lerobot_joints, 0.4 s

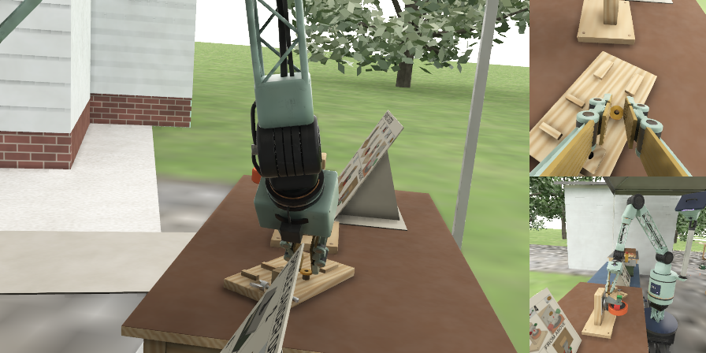R joints 17 36 132 119 36 15, 756 -38 58, 57 37 -73, 54 -84 0, 21. Torso joints 31. Base. Camera -33 -762 450, 66 72 -22, 74 -66 7
{"j1.pos": 16.9, "j2.pos": 36.0, "j3.pos": 132.4, "j4.pos": 118.9, "j5.pos": 36.1, "j6.pos": 14.9, "grip.pos": 12, "t1.pos": 31.0, "forward.pos": 0.0, "left.pos": 0.0, "turn_left.pos": 0.0}

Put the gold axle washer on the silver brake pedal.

{"j1.pos": 16.1, "j2.pos": 32.8, "j3.pos": 131.7, "j4.pos": 113.8, "j5.pos": 34.9, "j6.pos": 21.4, "grip.pos": 6, "t1.pos": 31.1, "forward.pos": 0.1, "left.pos": -0.1, "turn_left.pos": 0.0}
